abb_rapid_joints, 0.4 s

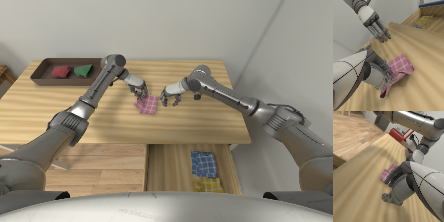R joints 42 34 -52 102 71 -60 -26, 581 -18 913, 0 9 -100, 9 99 9, 28, tips 15 29 134, 25 73 136, 7 73 135, -11 73 131. L joints 39 23 -22 76 70 -89 -65, 661 159 882, -1 0 -100, 8 100 0, 0, tips 18 -47 132, 25 -62 134, 7 -60 134, -11 -59 131. Torso joints 834. Base. Head 0 56. Camera 128 0 1520, 56 0 -83, 0 -100 0
T_ROB_R: MoveAbsJ [42.1,33.8,-51.8,102.3,71.5,-59.5,-26.1], vmax, fine, tool0;
T_ROB_R: g_MoveTo 27.9;
T_ROB_R: Set_thumb [15.0,28.8,134.2];
T_ROB_R: Set_index [25.2,72.9,135.6];
T_ROB_R: Set_middle [6.7,72.9,135.3];
T_ROB_R: Set_ring [-11.0,72.7,131.1];
T_ROB_L: MoveAbsJ [39.4,23.2,-22.0,75.7,70.3,-88.7,-64.7], vmax, fine, tool0;
T_ROB_L: g_MoveTo 0.0;
T_ROB_L: Set_thumb [18.2,-47.5,131.9];
T_ROB_L: Set_index [24.8,-62.1,134.4];
T_ROB_L: Set_middle [6.5,-60.1,134.1];
T_ROB_L: Set_ring [-11.0,-58.6,131.1];
Set_torso [833.9];
Set_base [0.0,0.0,0.0];
Set_head [0.1,55.9];

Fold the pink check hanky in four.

T_ROB_R: g_MoveTo 27.5;
T_ROB_R: Set_thumb [14.8,28.9,134.2];
T_ROB_R: Set_index [25.0,72.6,136.3];
T_ROB_R: Set_ring [-11.0,72.7,131.2];
T_ROB_L: MoveAbsJ [39.9,23.1,-22.3,76.1,70.3,-89.3,-64.1], vmax, fine, tool0;
T_ROB_L: Set_thumb [18.3,-53.6,128.9];
T_ROB_L: Set_index [24.0,-56.7,132.5];
T_ROB_L: Set_middle [6.5,-59.9,133.2];
T_ROB_L: Set_ring [-11.0,-58.1,131.1];
Set_base [0.0,-0.1,0.0];
